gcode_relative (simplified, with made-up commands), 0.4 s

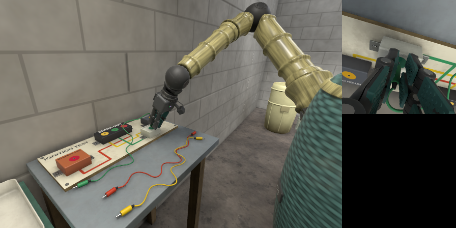R 659 -186 919, 46 -10 -88, 22 97 1, 13. Camera 315 400 1221, 39 -85 -36, -91 -42 2

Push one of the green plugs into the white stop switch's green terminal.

G91 G1 X-0.9 Y0.1 Z-3.3 A0.7 B2.2 C0.0 S2.9
